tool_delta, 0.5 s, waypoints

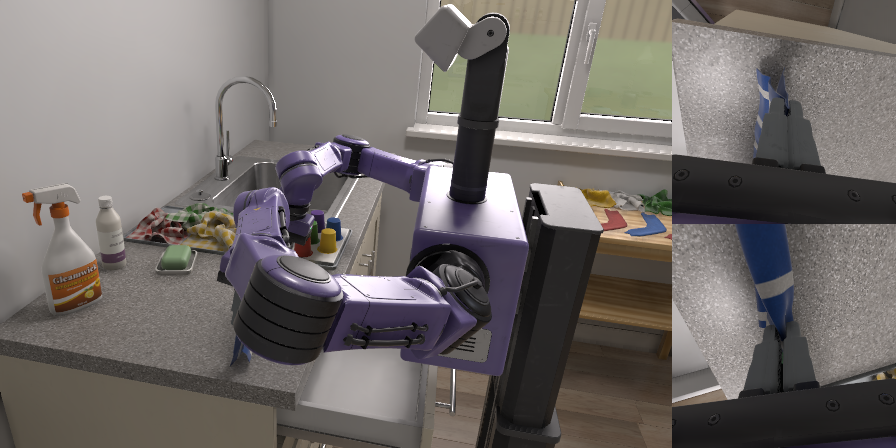R -99 543 997, -20 98 5, -95 -20 22, 8. L -145 543 795, -20 98 5, -95 -20 22, 4. Base. Camera 1555, 2 41 91, 100 -4 0

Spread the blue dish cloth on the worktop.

R500517532511501501498 L500517532511500500496
